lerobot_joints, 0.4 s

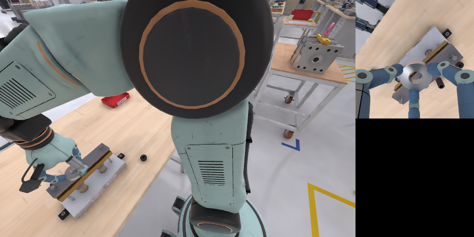R joints -14 -3 107 -2 65 8, 369 92 1067, 0 1 -100, 99 12 0, 42, tips 0 -29 145, 26 15 146, -25 13 145. Torso joints 216. Base. Head -66 45. Camera 8 135 1467, 29 -65 -70, -92 -40 0
{"j1.pos": -14.2, "j2.pos": -2.7, "j3.pos": 107.1, "j4.pos": -2.1, "j5.pos": 65.4, "j6.pos": 7.8, "grip.pos": 30, "thumb_x.pos": 0.0, "thumb_y.pos": -28.6, "thumb_z.pos": 145.1, "index_x.pos": 26.4, "index_y.pos": 15.0, "index_z.pos": 145.5, "middle_x.pos": -25.5, "middle_y.pos": 13.2, "middle_z.pos": 144.8, "t1.pos": 215.7, "forward.pos": 0.0, "left.pos": 0.0, "turn_left.pos": 0.0, "pan.pos": -66.2, "tilt.pos": 44.5}

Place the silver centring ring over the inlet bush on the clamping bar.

{"j1.pos": -9.4, "j2.pos": 3.9, "j3.pos": 100.5, "j4.pos": -1.8, "j5.pos": 65.5, "j6.pos": -3.6, "grip.pos": 19, "thumb_x.pos": 0.0, "thumb_y.pos": -9.2, "thumb_z.pos": 136.5, "index_x.pos": 0.3, "index_y.pos": -0.3, "index_z.pos": 131.4, "middle_x.pos": -0.1, "middle_y.pos": 3.5, "middle_z.pos": 132.8, "t1.pos": 215.7, "forward.pos": 0.0, "left.pos": 0.0, "turn_left.pos": 0.0, "pan.pos": -66.2, "tilt.pos": 44.5}
